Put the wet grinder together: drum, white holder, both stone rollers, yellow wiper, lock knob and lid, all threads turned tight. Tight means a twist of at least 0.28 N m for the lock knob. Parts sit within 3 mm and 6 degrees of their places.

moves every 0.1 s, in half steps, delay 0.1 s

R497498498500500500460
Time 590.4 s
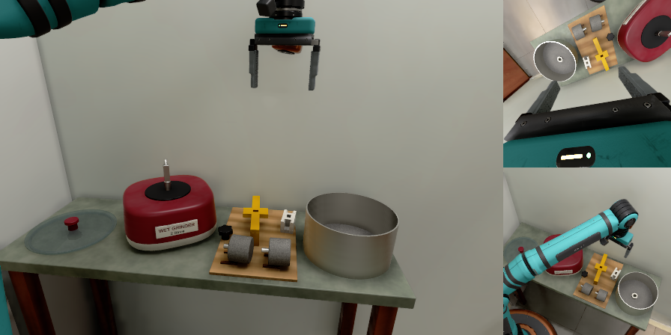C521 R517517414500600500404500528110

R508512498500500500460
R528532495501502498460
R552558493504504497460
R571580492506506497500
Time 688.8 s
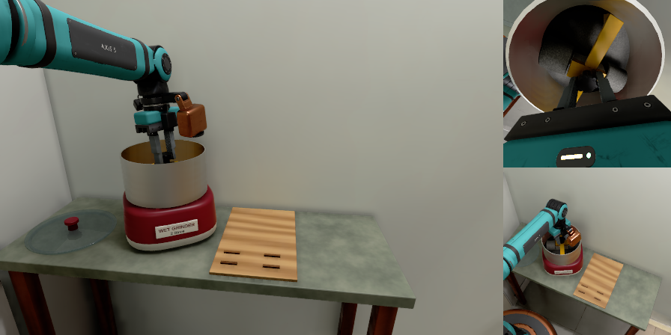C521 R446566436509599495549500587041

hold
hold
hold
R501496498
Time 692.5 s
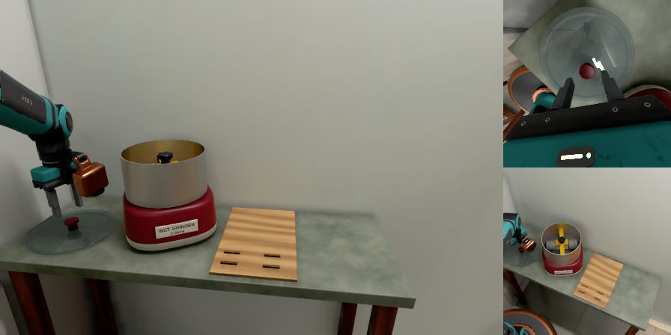C521 R382598427500600500542500591051

R501562498
R501552498
R502532497
hold
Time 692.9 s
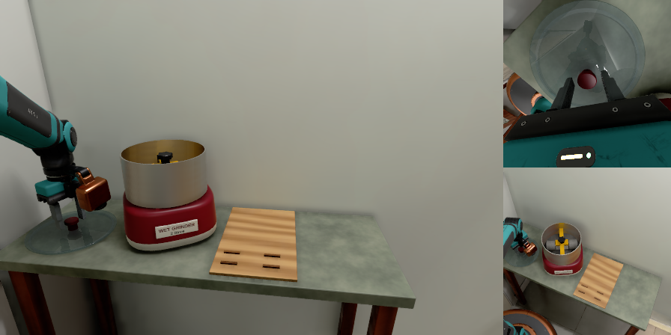C521 R382608427500600499544501590051

hold
R501498498502500501477
hold
hold
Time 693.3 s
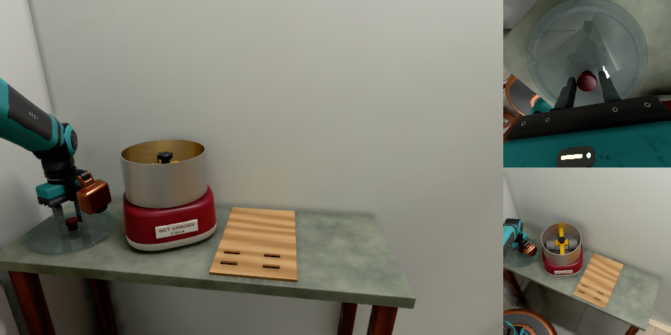C521 R382609427499600500544500590033

hold
hold
R501498498501500498493
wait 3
R501472498
R501444498
R501408498
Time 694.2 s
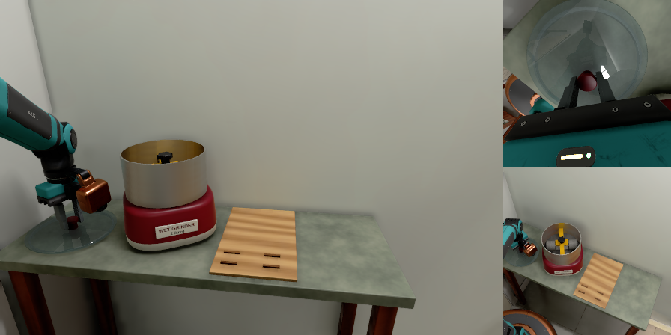C521 R382607427500600500544500590033

R501384498
R501372498
R501368498
R503370499
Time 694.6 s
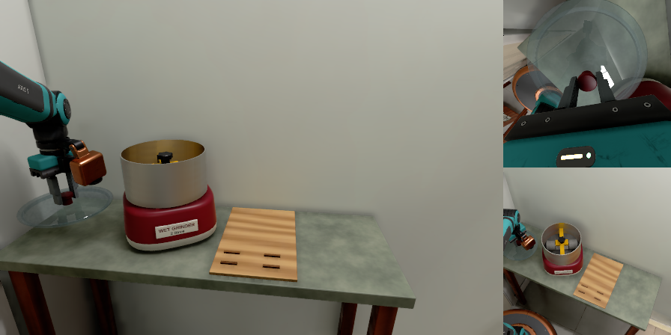C521 R382588427500600500544500590033

R510370499
R521374500
R533378502
R552386506500502500500
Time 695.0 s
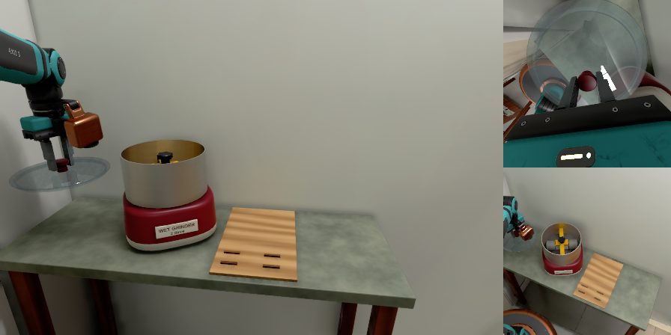C521 R384565427500600500544500590033

R571396508
R593416511
R606436511
R617460515
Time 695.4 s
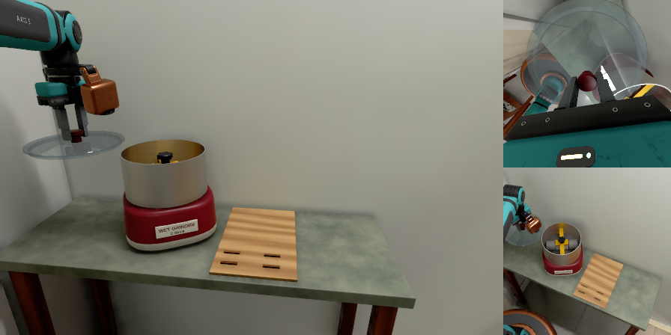C521 R398548429500600500544500590033

R624478516
R626492516
R627500514
R627502514
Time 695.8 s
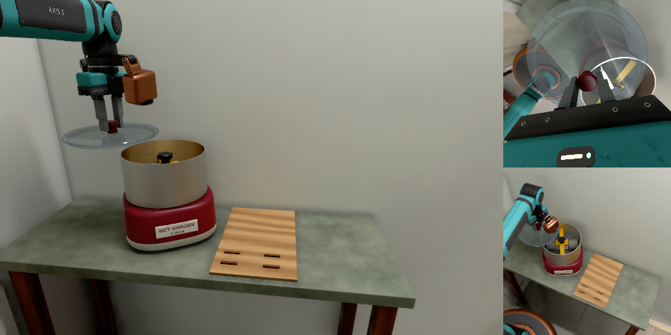C521 R419544432499600500544500590033

R625506515
R611512514
R593520511
R559528505
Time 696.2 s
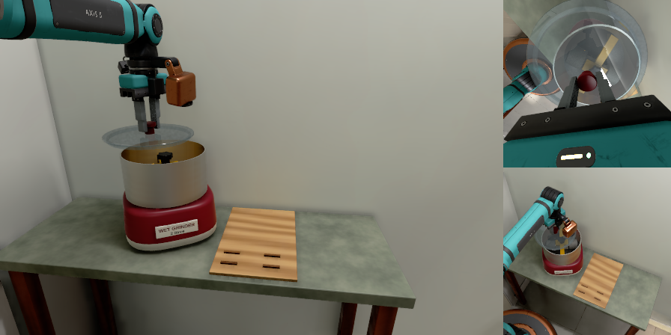C521 R440546435499600500544500590033

R530532503
R509524500
hold
hold
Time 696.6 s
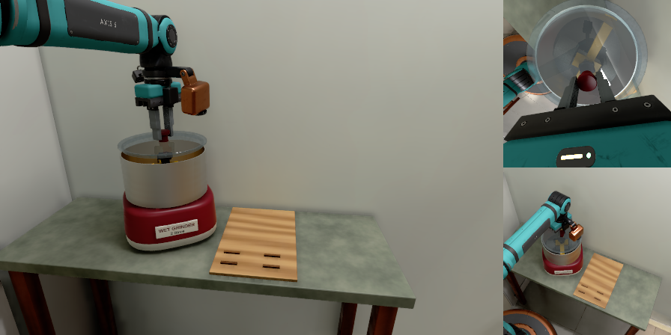C521 R446551436500600500544500590033

R498498499
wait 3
R499504497
R500510496499500502500
R500516496
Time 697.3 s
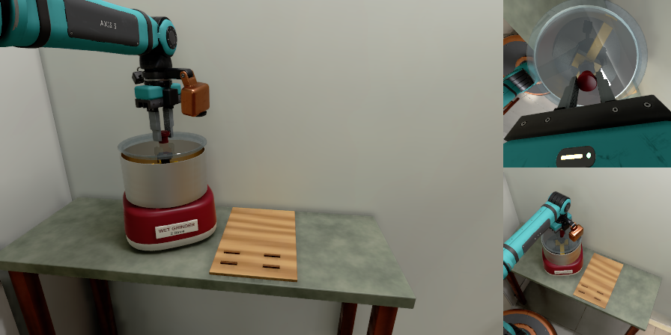C521 R446551436500600500544500590033

R501516498
R501516498
R499514497
R499508497
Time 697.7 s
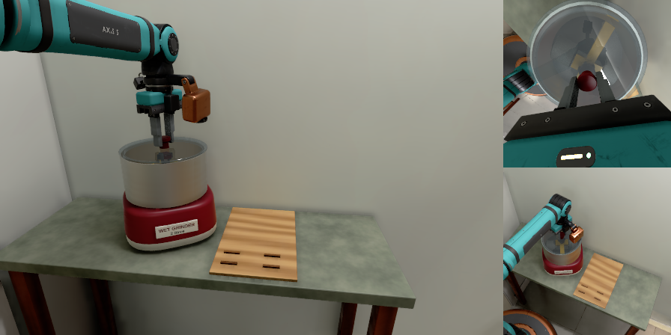C521 R446555436499600500544501590033

hold
hold
R498500499500500500517
hold
R498498499
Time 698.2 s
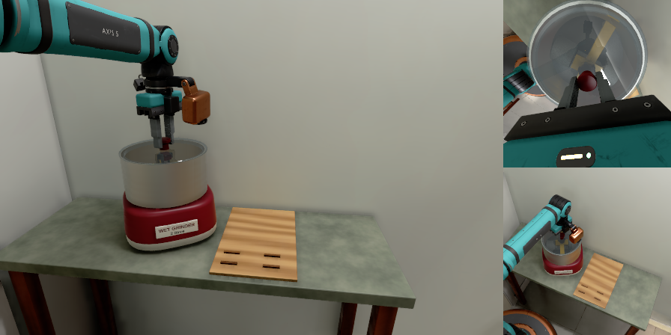C521 R446555436499600500544500590035

R501490498500500500520
R501468498
R499442493
R493414476
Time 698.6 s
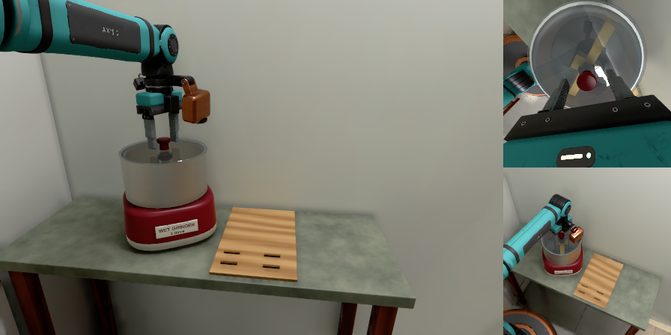C521 R446554436499600500544501590070

R489404455
R483416431
R482438421
R483462428
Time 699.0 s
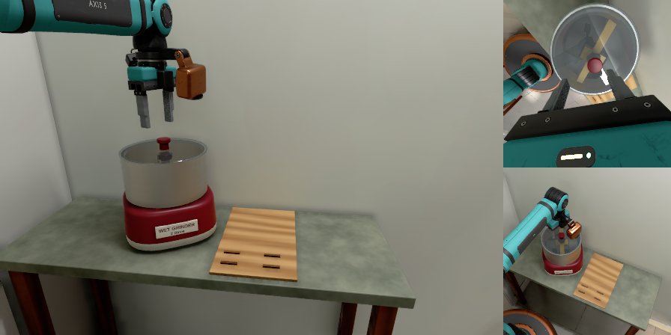C521 R444539429499600500544500590070

R486478447
R492490470
hold
R498498495
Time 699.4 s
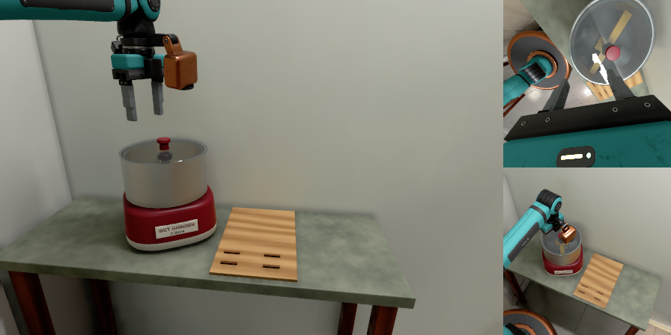C521 R442534419499600500544500590070

hold
hold
hold
hold
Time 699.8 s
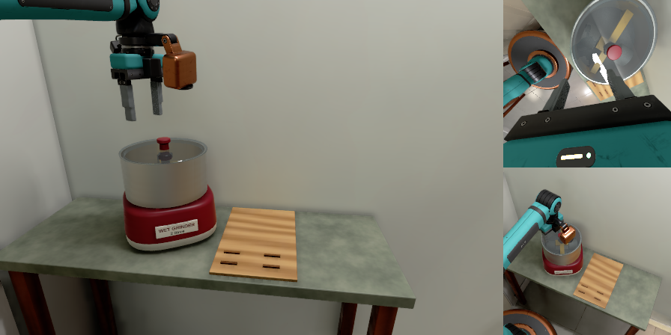C521 R442534419499600500544501590070

hold
hold
hold
hold
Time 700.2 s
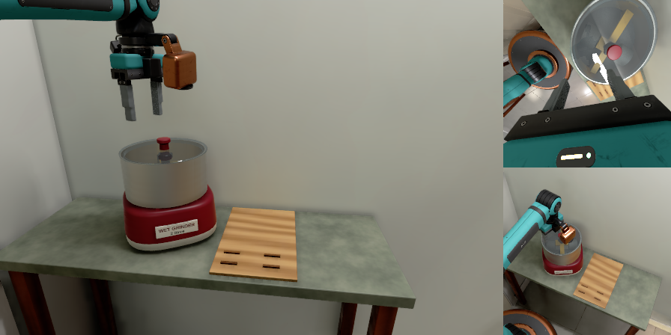C521 R442534419499600500544501590070

done
